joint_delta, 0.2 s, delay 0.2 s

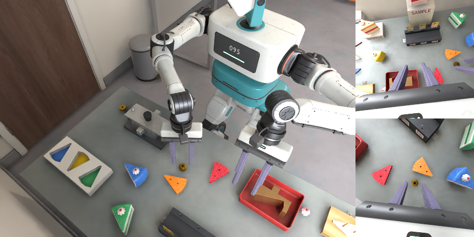R joints 99 -8 -92 55 -85 84 20, 540 106 47, 13 11 -99, 67 -74 0, 48. L joints 113 63 -90 108 -94 93 55, 508 332 151, 40 8 -91, 20 -98 0, 47. Torso joints 214. Camera 833 434 832, -41 -47 -78, -72 70 -5

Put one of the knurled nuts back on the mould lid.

R496503499504498494497500
